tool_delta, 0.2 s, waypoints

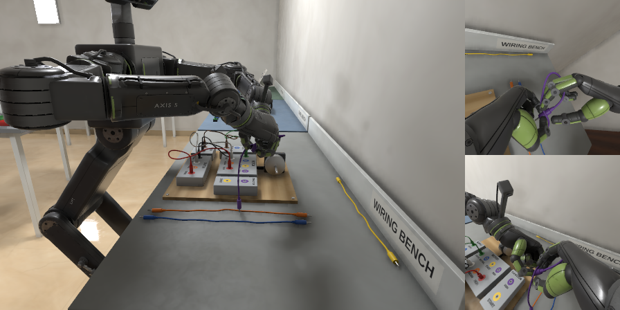R 57 215 695, -9 81 57, 97 -6 23, 23, tips 15 28 124, 24 65 125, 6 65 125, -10 40 67, -21 39 59. L 50 238 704, -60 40 -70, -79 -47 41, 0, tips 18 -36 106, 19 -56 108, 6 -45 62, -10 -43 56, -22 -42 51. Base. Camera 407, 0 33 94, 100 0 0

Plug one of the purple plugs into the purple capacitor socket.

R500500500500500500494t500504500i500498500m500496500l501500500 L500500500t501490495i502509495r500500500l500500500 B500500500
